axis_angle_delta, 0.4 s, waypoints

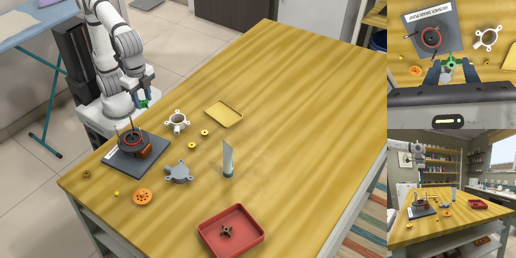R 444 -144 228, 0 1 -100, 0 100 1, 41. Camera 1236 -738 1025, -49 52 -70, 77 63 -7

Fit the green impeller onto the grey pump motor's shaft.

position: -2.6 -6.0 -2.0; rotation: -0.09 0.01 1.00 7.5; gripper: 3.1
